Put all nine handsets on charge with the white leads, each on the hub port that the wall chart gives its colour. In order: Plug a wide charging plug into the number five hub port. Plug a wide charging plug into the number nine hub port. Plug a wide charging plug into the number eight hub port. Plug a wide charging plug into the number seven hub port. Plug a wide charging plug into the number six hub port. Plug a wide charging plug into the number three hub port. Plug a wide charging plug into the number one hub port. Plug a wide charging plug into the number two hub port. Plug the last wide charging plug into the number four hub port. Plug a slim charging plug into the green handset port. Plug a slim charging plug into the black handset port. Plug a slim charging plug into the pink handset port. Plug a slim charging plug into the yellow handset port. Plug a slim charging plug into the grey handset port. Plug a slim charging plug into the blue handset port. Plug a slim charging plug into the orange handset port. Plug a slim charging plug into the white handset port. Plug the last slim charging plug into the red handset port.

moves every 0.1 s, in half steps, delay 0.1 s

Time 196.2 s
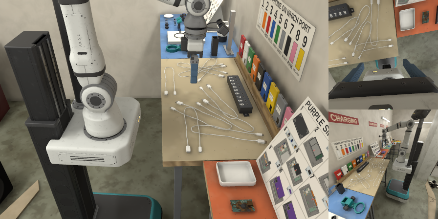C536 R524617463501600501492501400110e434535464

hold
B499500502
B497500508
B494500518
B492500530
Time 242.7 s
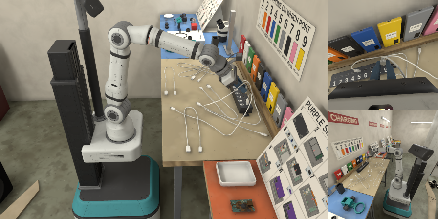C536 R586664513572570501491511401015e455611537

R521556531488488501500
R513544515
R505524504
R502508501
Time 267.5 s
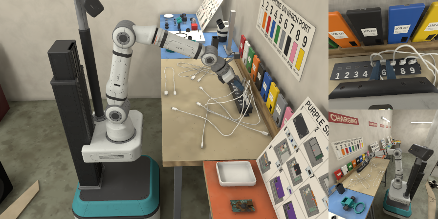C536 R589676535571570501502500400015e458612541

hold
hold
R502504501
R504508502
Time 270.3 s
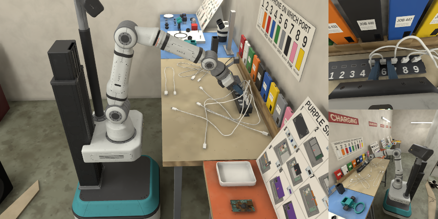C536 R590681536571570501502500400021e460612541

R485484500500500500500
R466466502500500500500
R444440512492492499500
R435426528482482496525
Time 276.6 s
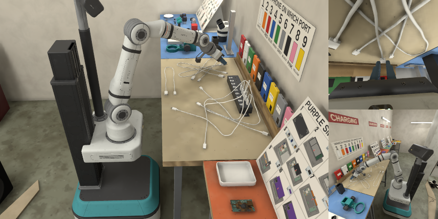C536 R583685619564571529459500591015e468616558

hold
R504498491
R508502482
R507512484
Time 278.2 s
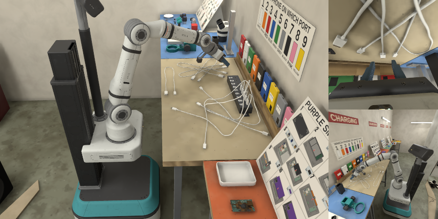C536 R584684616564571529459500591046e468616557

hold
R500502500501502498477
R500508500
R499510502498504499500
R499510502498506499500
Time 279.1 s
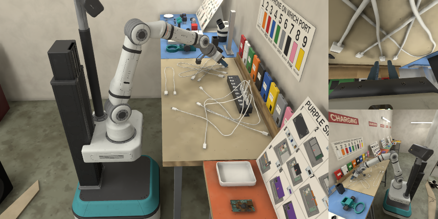C536 R584688617566570526463500593023e469616558

R500510500
R501512498
R501512498
R500512500
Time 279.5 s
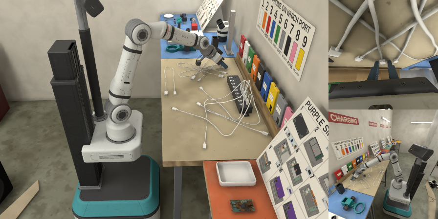C536 R584690617566570526464500593023e470616559

R500500500
hold
hold
hold
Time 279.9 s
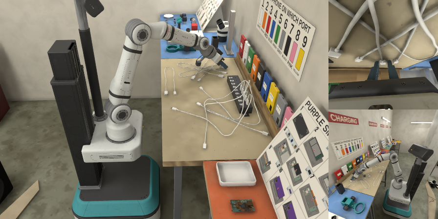C536 R584690617566570526464500593023e470616559

hold
hold
R500500500500500500477
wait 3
R500494500
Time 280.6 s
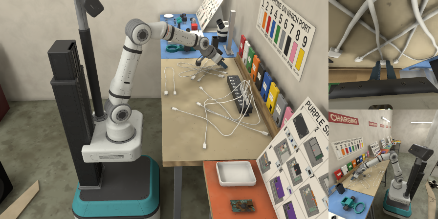C536 R584690617566570526464500593015e470616559

R500480500
R500474500
R498482499
hold
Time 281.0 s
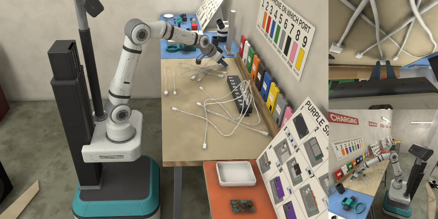C536 R584687617566570526464500593015e469616558

hold
hold
R501478498502502501500
R499454493504506502500
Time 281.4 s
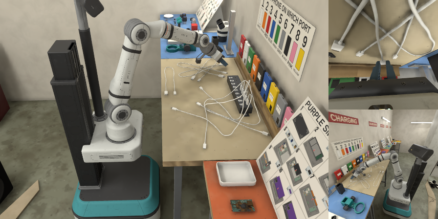C536 R584686616566571526464500593015e468616558

R495438482516518503500
R493438475531530505500
R494448473539538506500
R494464473541542507500
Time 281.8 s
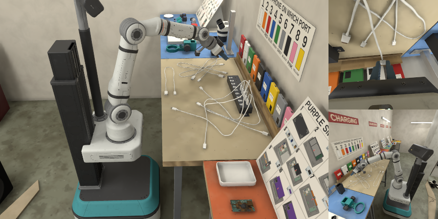C536 R583673612568568526479484596015e464614555

R494476473541542507500
R494478473541542507500
R495482476541542507500
R495484476540542509500
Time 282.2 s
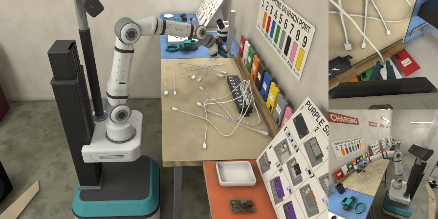C536 R582668607572565525510455589015e459613552

R496484474541542507500
R497486472541542507500
R497490472541542507500
R497490472541542507500
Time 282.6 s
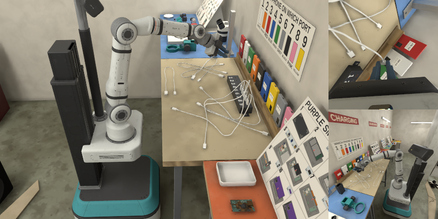C536 R581665601575562521538433564015e455612550

R498490471541542507500
R499490469541542507500
R499492469541542507500
R500494470540542509500
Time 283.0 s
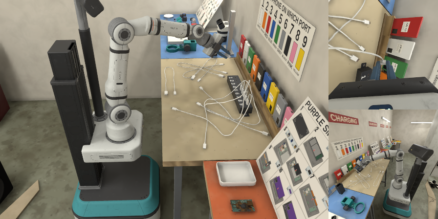C536 R581663595577561517556422526015e453611548

R500494470540542509500
R499494469541542507500
R499496467541542507500
R502496466541542507500
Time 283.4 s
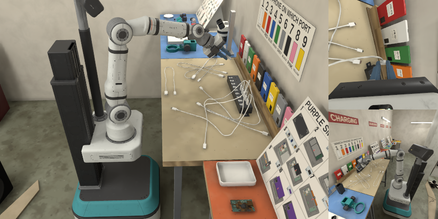C536 R581662588578562511563424484015e451611547

R502496466541542507500
R500496465541542507500
R500500465541542507500
R503502464541542507500
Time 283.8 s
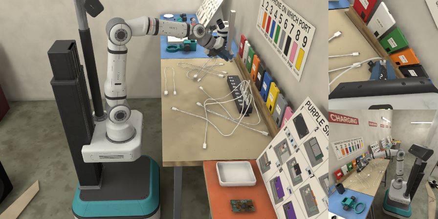C536 R581661580576564506554442439015e450611546

R503502464541542507500
R503502464540542509500
R504504460540542509500
R505506459541542507500
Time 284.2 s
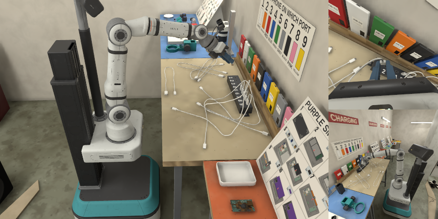C536 R582662573574567503536464414015e450611545

R509512451541542507500
R513520447539540506500
R525538450531532505500
R530554457520522504500
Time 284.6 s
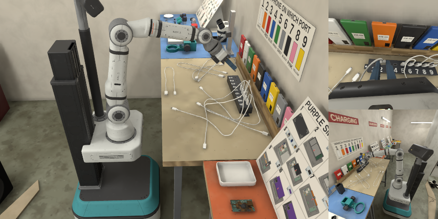C536 R585665563571571502509493401015e452611545

R525554474510512502500
R513542490
R503522499
hold
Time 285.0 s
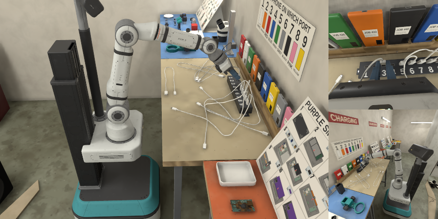C536 R589676558570572501502500400015e459612545

hold
hold
hold
R502504501502500501500
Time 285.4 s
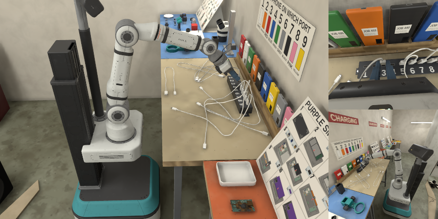C536 R589676558570572501502499400015e459612545

R501508503
R500510500
R498510499
R500512500
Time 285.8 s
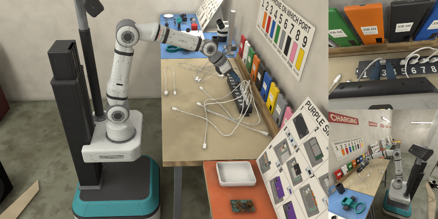C536 R589678558569572501502500400015e460612545

R500512500
R500510500
R502514501
R502516501
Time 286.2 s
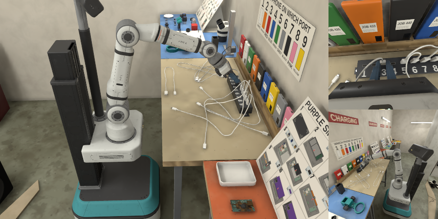C536 R589679558570572502502500400015e460612545

R502520501
R502522501
R502526501
R502530501
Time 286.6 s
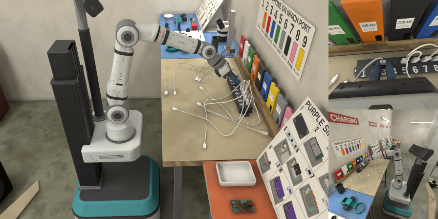C536 R589681558571571502502500400015e460612545

R502500501500500500500
R502502501498500504500
hold
hold
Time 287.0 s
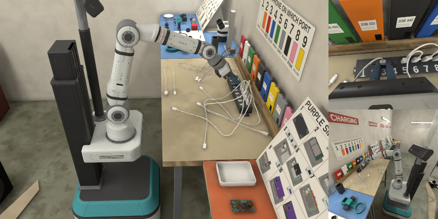C536 R589681558570571501502500400015e460612545

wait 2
R502502501500500500510
R500502500501500503506
hold
R500498500500498500500
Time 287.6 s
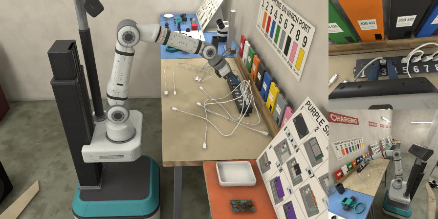C536 R589682558569572501502500400021e460612545

hold
R489488500
R474472499
R455450504493492501500
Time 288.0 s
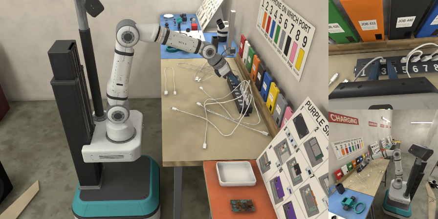C536 R588680558569572502503500400021e459612545

R442438507481482504525
R445440511470470509500
R458452512462462512500
R473466516459460513500
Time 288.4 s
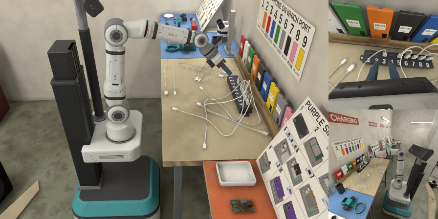C536 R577668560567575501519484403031e448610543

R479474522458458512500
R485478524458458510500
R488482527460458511500
R492486532459458513500
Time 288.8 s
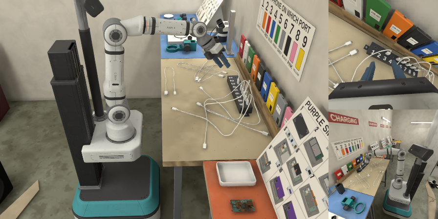C536 R572662564561579496548459423046e446610544

R496490533458458512500
R500492535458458510500
R500494535460458511500
R502498536459460513500
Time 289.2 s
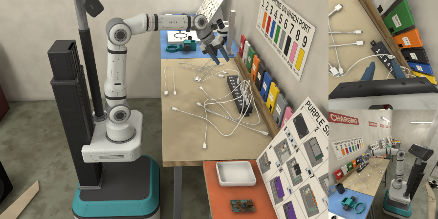C536 R571660572557582490572445457046e450611546

R503500537458460510500
R505504537458458510500
R506508536460458511500
R505512533459458513500
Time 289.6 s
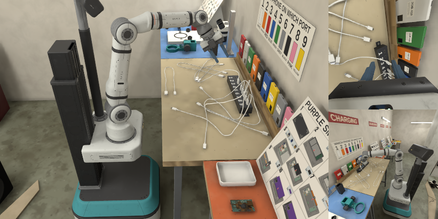C536 R572660579555581481583444499046e455612549

R506514531458458510500
R507518529458458510500
R508522527460458511500
R507526523459458513500
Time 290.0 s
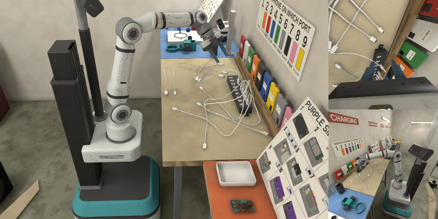C536 R573664586556579474580457541046e460613554

R506530520458458510500
R508536517458460510500
R508540512460460511500
R508552508463462510500
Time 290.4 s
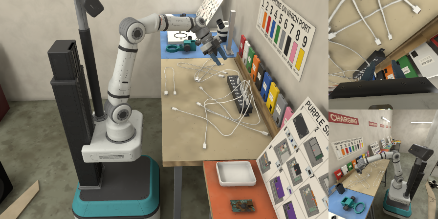C536 R575671590559574467565481574046e463614558

R506562505467466510500
R505560504478478505500
R504550502490490502500
R500530500
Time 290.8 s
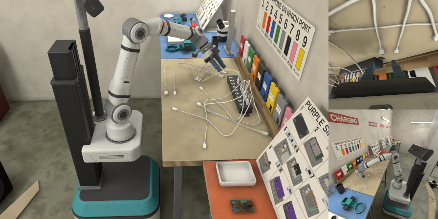C536 R576683591562570465548501588046e466616560

R501512498
hold
hold
R500498500500500500477
R497502501502500501500
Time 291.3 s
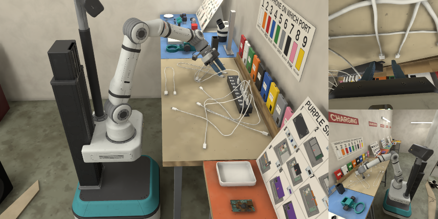C536 R576686591562570465548501588046e467616561

R496508500
R496510498502500501500
R498510499
R498510499
